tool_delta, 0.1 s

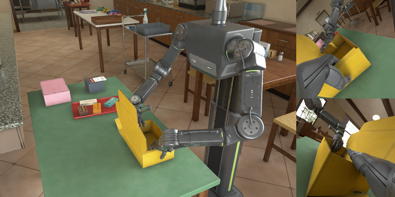R -41 770 1082, 19 82 -54, -11 -52 -84, 25, tips 44 88 63, 23 122 80, 4 129 85, -14 122 82, -34 103 71. L 53 764 896, -2 100 4, 43 4 -90, 4, tips 14 -33 102, 18 -49 104, 4 -50 103, -10 -50 101, -23 -51 91. Base. Camera 796, 0 46 89, 100 0 0

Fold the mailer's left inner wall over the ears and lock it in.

R500495508499502502501t500500499i500500501m500499500r500500500l498497503 L500498509503500500496t503478489i499512495m500503499r500501500l501500501 B500500500
